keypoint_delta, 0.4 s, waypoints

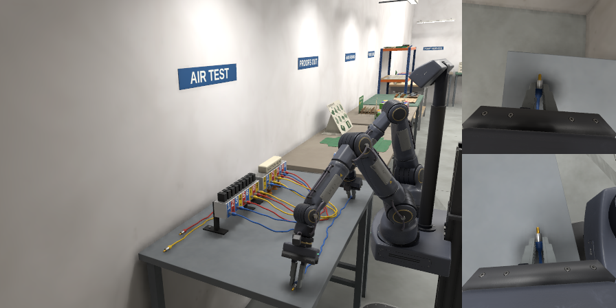R 588 726 1694, 26 90 34, 80 0 -60, 13. L 183 726 1000, -21 91 -36, -86 0 51, 13. Base. Camera 746, -1 27 96, 100 4 0

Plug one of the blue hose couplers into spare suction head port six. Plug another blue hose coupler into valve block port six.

R501391506466501502452501534 L500386579488501525454501527 B500500500
